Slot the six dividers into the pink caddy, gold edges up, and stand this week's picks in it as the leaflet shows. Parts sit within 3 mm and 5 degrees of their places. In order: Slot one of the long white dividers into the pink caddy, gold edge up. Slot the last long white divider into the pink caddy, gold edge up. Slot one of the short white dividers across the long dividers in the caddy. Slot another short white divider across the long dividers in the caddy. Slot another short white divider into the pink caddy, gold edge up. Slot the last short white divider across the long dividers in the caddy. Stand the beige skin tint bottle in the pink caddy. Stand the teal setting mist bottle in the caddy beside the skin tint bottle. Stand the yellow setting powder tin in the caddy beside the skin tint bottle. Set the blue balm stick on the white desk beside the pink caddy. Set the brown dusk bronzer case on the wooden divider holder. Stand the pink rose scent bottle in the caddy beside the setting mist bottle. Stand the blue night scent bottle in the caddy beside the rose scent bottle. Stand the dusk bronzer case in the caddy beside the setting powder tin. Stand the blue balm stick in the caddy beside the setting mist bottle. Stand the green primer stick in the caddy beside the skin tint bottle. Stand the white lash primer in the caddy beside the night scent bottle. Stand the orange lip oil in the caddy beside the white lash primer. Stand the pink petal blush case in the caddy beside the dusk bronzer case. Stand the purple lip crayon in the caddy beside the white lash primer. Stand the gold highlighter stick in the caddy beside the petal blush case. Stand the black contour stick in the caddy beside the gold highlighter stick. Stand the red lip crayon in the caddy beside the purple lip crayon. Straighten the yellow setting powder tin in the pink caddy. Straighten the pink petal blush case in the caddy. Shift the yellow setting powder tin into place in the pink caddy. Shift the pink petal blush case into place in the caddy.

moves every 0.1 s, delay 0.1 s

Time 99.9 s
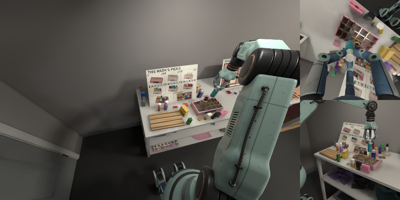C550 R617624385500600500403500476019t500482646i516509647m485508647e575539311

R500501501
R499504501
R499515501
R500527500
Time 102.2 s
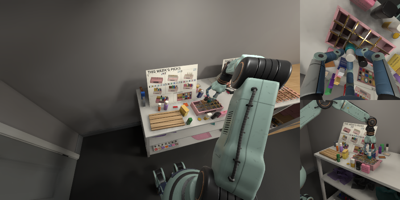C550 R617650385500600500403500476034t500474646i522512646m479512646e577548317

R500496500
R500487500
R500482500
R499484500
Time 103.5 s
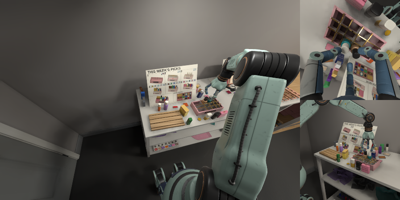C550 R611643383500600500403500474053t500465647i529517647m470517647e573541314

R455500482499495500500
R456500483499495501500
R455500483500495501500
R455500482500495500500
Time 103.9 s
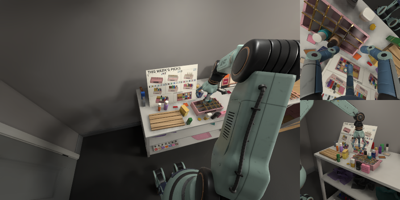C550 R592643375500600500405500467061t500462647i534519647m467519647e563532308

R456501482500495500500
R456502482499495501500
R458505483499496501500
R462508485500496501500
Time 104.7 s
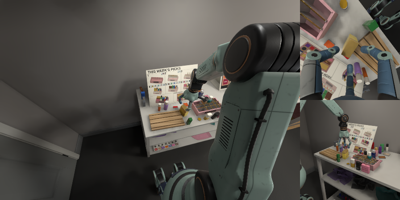C550 R560647362500600500410500456061t500462647i534519647m467519647e549524300

R499501500
hold
R500500500
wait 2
R501511499500498500500
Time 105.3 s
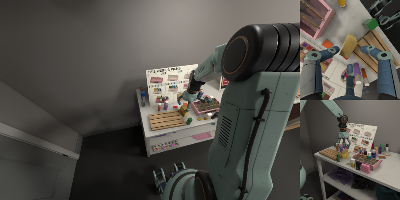C550 R559648362500600500410500456061t500462647i534519647m467519647e549524300

R502520498
R501521499
R500515500
R500508500500499500500
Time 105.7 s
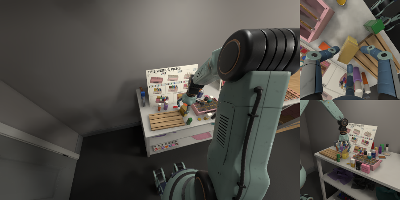C550 R560656361500600500411500454061t500462647i534519647m467519647e549527304

hold
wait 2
Rt500505500i495498500m504498500
hold
Rt500505500m504498500
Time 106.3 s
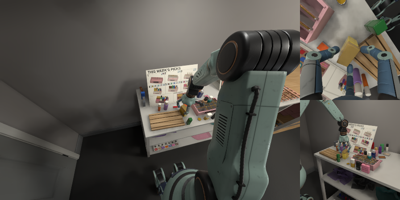C550 R560657361500600500411500454059t500463647i533519647m467519647e550528305

Rt500505500i496497500m504498500
Rt500505500i496497500m504498500
Rt500505500i496497500m504497500
Rt500500499i500499500m504497500
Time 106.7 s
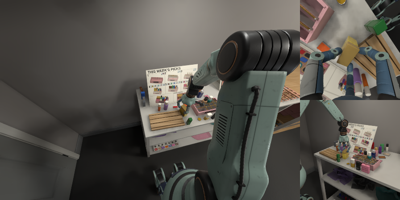C550 R560657361500600500411500454048t500469647i528516647m472516647e550528305

Rt500499500m505497500
Ri501500500m505497500
Rt500503499i497498499m502498499
Rt500507498i492496498m504496498
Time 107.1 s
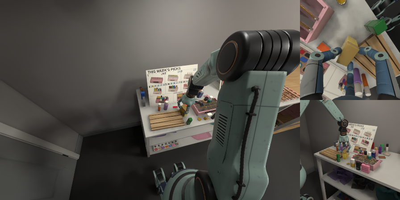C550 R560657361500600500411500454045t500468647i528516647m476514647e549528305

Rt500510497i489494496m508494496
R500493500500504500500t500511497i490493496m509493496
R500480500500509500500t500511497i494493497m509493496
R502471501500517500500i496493498m506493497
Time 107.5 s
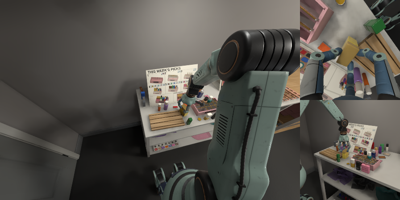C550 R560655361500600500410500457038t500469647i521514645m479514646e549527304

R503468502500525500500t500510497m505492497
R506469503500529500500i497493498
R509471505500530500500
R513473507500530500500i497493498m504491497
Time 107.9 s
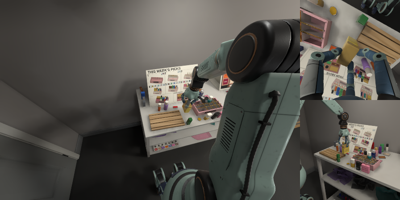C550 R562641363500600500400500494037t500469647i521514645m480514645e549522297

R517476510499530500500
R520480512499530500500
R523485513500531500500
R525490515500531500500i498493499m503491498
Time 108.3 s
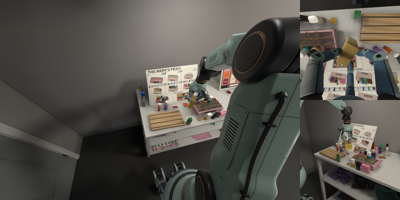C550 R570632367500600500408500539038t500469647i521513645m480513645e551521296

R526494515500530500500
R527497516500530500500i493495497m508494497
R526499516500530499500
R527500516500530499500
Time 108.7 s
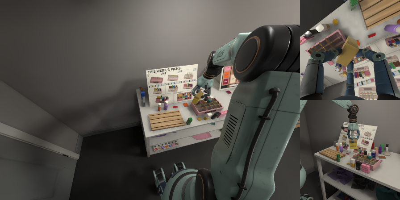C550 R579629373499600500430500572037t500469647i521513646m480513646e556525300

R526500515500529500500
R522500513500525500500
R515500509500518499500i496494498m504493497
R509499505501511499500
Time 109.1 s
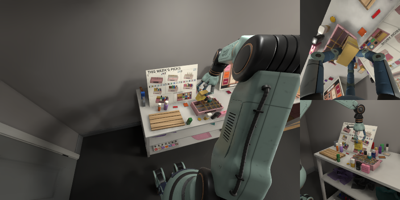C550 R590629379499600499466500594035t500469647i519514645m482514645e561530306

R504500503501505500500
R502500501
hold
Ri497493498m504492497
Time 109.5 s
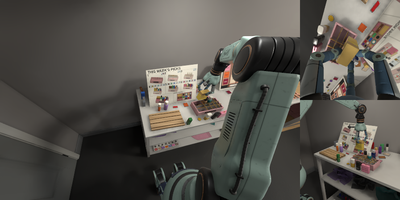C550 R593630381499600500476500597035t500469647i519513645m482514645e563531307

hold
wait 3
Ri497493498m503492497
hold
hold
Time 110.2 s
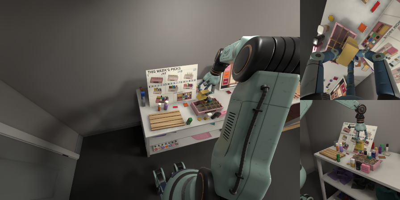C550 R593629381500600500476500597035t500469647i519513645m482513645e563531307

R499501501498501499500
R499504501496501499500
R499515502i498493498m502491498
R500527501499500500500
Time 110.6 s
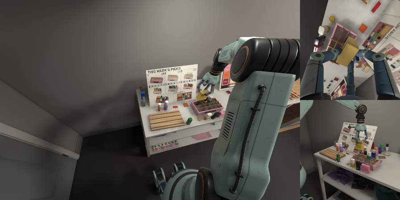C550 R593631381500600497477503597035t500469647i519513645m482513645e563532308

R500532500
R500532500i495495497m506495497
R500533500
R500532500
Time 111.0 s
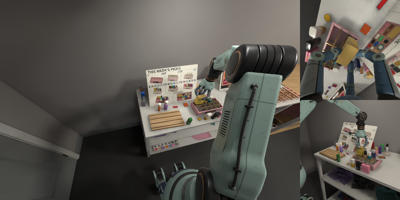C550 R593645381500600496477504597035t500469647i519513644m481513645e564537313

R500526500
R500520500
R500511500
hold
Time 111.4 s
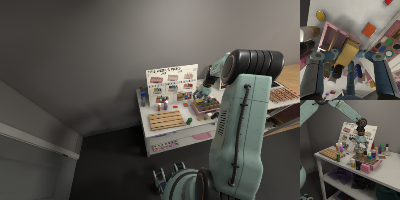C550 R593656381500600496477504597035t500469647i518513644m482513645e565542317

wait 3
Rt500505498i498497499m502497499
Rt500499500i499500500m501500500
Rt500498500i502501500m498501500
Rt500496500i504502500m496502500
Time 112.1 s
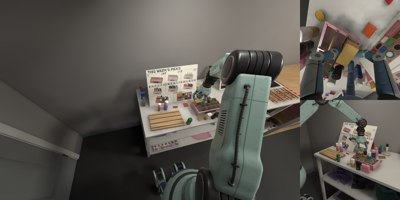C550 R593656381500600496477504597036t500467647i518514644m482514645e566542317

Rt500492500i511505501m487506501
Ri512505502m487505502
Rt500498500i510503502
hold
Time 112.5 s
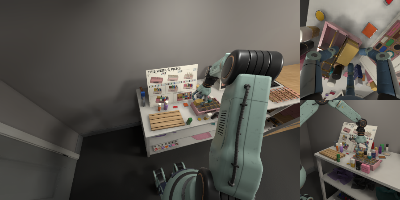C550 R593656381500600496477504597057t500460647i529518646m471519646e566542317

R500496500i503501500m497500500
R500487500i502501500
R500482500
R500484499
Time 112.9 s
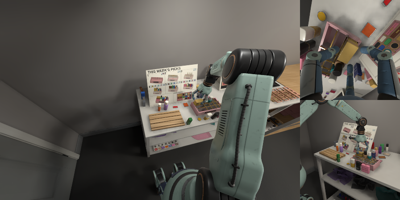C550 R593653381500600496477504597060t500461647i533519646m467519647e565541316

R500489499
R500495500
hold
hold
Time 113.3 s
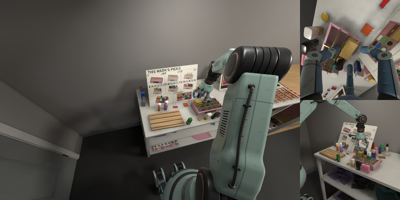C550 R593648381500600497477504597061t500461647i533520646m467519646e565539314

hold
R500482500t500506499i496497500m505497500
R499464500i491495500m509495500
R497453499t500506499m504498500
R492452499499501500500t500505500i496498500m504498500
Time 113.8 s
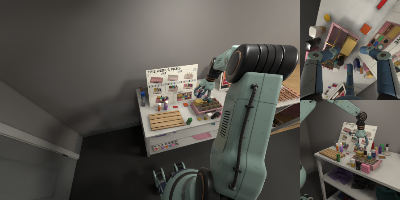C550 R593641381500600497477503597052t500466646i530517646m470517647e564536312

R476462501500507499500i498498500m503498500
R459476502500513498500t500501500i501500500m501500500
R449489501500517498500t500506498i490494497m509495497
R446497501501520498500t500501500i499500500m501500500
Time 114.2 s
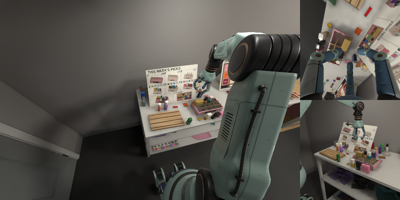C550 R583624382502600497487503599043t500470646i525514646m474515646e557529306

R445500501502522498500t500508498i491495497m510494497
R445500502502522498500t500499501i504502501m497501501
R446500502502522498500
R446500502502522498500i505503502m495503502
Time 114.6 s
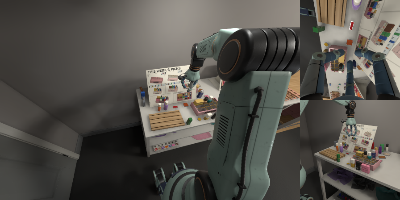C550 R559623382505600498518501598030t500476645i519511645m481511645e548526303

R447500501502522499500
R446501501502522499500
R446501502503522499500
R446500502503522498500
